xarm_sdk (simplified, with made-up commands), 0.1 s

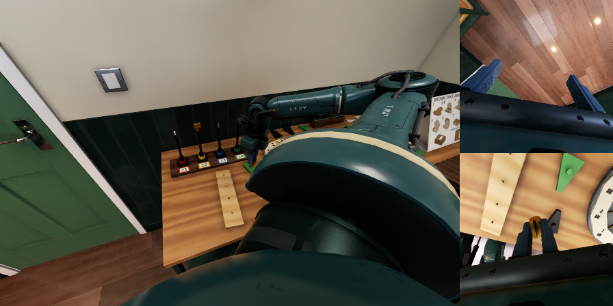R 279 -474 163, 1 0 -100, -6 -100 0, 15. L 291 438 285, 0 0 -100, -12 99 0, 110. Base. Head -53 40. Camera 80 -68 572, 46 -61 -64, -80 -60 0
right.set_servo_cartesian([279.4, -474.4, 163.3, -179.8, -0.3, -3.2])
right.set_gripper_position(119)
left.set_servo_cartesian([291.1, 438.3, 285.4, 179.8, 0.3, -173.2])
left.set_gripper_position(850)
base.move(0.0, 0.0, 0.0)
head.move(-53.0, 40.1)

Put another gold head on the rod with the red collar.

right.set_servo_cartesian([334.1, -460.7, 183.3, -179.8, -0.3, 6.8])
right.set_gripper_position(3)
left.set_servo_cartesian([291.1, 438.5, 285.3, 179.8, 0.3, -173.2])
